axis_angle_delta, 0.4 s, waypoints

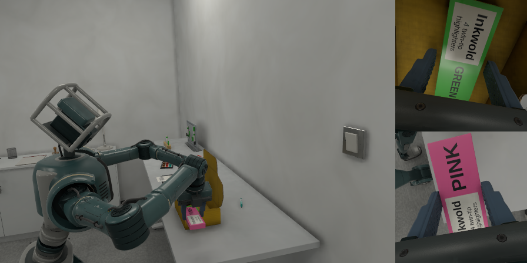R 406 -260 144, 4 37 -93, 100 -10 1, 51. L 499 12 25, 0 0 -100, -100 9 0, 62. Base. Camera 102 -1186 615, 34 92 -18, 94 -35 -5

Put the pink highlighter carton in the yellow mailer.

right position: 3.7 10.6 -0.9; gripper: 5.0
left position: 0.2 2.9 10.8; rotation: -1.00 0.07 -0.01 1.9; gripper: 4.0
